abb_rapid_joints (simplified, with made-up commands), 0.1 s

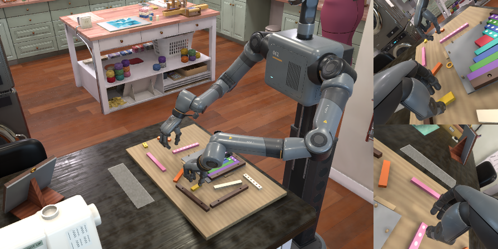R joints 13 34 -29 106 17 -72 38, 567 -213 71, -8 0 -100, 100 1 -8, 24, tips 17 26 124, 25 67 125, 6 67 125, -13 40 66. L joints 43 37 -52 85 79 -54 -37, 590 52 59, 0 -4 -100, -25 97 -4, 25, tips 17 -26 124, 25 -67 125, 6 -68 125, -13 -41 67. Torso joints 844. Base. Camera 1130 1016 997, -40 -76 -52, -88 48 -2
T_ROB_R: MoveAbsJ [12.9,34.3,-28.7,105.8,17.2,-72.3,37.8], v10, fine, tool0;
T_ROB_R: g_MoveTo 24.4;
T_ROB_R: Set_thumb [17.2,26.2,123.6];
T_ROB_R: Set_index [25.3,67.1,124.7];
T_ROB_R: Set_middle [5.6,67.1,125.0];
T_ROB_R: Set_ring [-13.1,40.0,66.3];
T_ROB_L: MoveAbsJ [42.6,37.5,-51.6,85.4,78.9,-54.1,-37.0], v10, fine, tool0;
T_ROB_L: g_MoveTo 24.9;
T_ROB_L: Set_thumb [17.0,-26.1,123.6];
T_ROB_L: Set_index [25.4,-67.5,124.7];
T_ROB_L: Set_middle [5.6,-67.5,124.8];
T_ROB_L: Set_ring [-13.1,-40.6,66.6];
Set_torso [844.0];
Set_base [0.0,0.0,0.0];

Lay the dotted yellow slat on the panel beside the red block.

T_ROB_R: MoveAbsJ [14.4,35.9,-25.7,100.5,19.3,-66.9,34.9], v300, fine, tool0;
T_ROB_R: g_MoveTo 24.5;
T_ROB_R: Set_thumb [17.0,25.7,123.7];
T_ROB_R: Set_index [25.3,67.2,124.6];
T_ROB_R: Set_middle [5.6,66.8,124.5];
T_ROB_R: Set_ring [-13.1,40.1,66.3];
T_ROB_L: MoveAbsJ [42.6,37.5,-51.6,85.5,78.9,-54.1,-37.0], v10, fine, tool0;
T_ROB_L: Set_thumb [16.2,-26.3,123.6];
T_ROB_L: Set_index [25.1,-67.1,124.7];
T_ROB_L: Set_middle [5.6,-67.6,124.7];
T_ROB_L: Set_ring [-13.3,-40.6,66.2];
